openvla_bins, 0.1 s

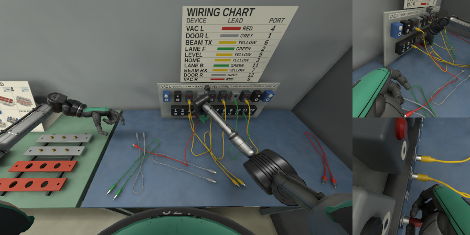R 124 -12 742, -42 13 90, 83 45 32, 5, tips 16 32 106, 18 59 108, 6 45 62, -10 43 56, -22 42 51. L -275 49 527, 53 83 17, -65 52 -55, 43, tips 15 -7 119, 15 -87 121, 6 -43 74, -10 -40 66, -22 -39 60. Base. Head 0 45. Camera 595, 0 -70 -72

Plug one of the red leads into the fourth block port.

132 127 119 128 128 128 37 128 128 128 128 130 128 128 128 130 128 127 130 128 128 129 131 139 125 130 140 143 118 128 128 128 128 127 129 128 128 128 128 128 128 128 128 128 128 128 128 128 128
